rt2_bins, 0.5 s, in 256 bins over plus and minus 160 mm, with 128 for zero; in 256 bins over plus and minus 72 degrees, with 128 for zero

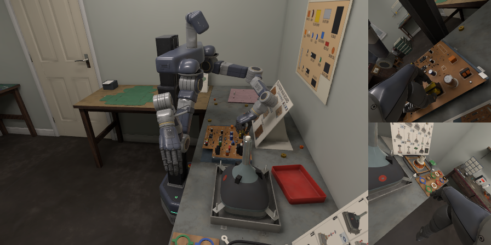R 131 -602 922, 0 0 -100, 50 -86 0, 96, tips 15 -12 123, 21 106 124, 4 106 125, -13 107 122, -28 104 102. L 345 -117 808, -1 -1 -100, 99 11 -1, 15, tips 15 -26 124, 15 -68 125, 7 -45 63, -10 -42 56, -22 -42 51. Base. Camera 402 -1232 1443, -30 84 -46, 95 31 -6

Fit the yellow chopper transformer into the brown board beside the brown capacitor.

0 128 128 128 128 128 128 0 128 128 128 128 128 128 128 128 128 128 128 128 128 128 128 128 128 124 128 128 128 254 130 110 118 131 146 116 128 128 128 128 127 127 129 129 128 128 128 128
